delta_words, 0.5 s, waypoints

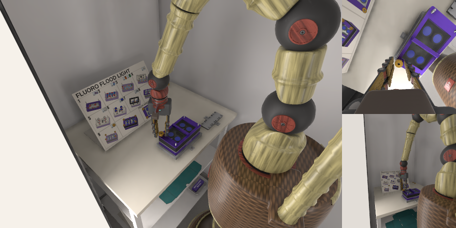R -45 675 653, 0 100 0, 99 0 -12, 33. Base. Camera 775, 0 66 75, 100 0 0

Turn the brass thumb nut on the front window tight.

R away 1 ccw 69
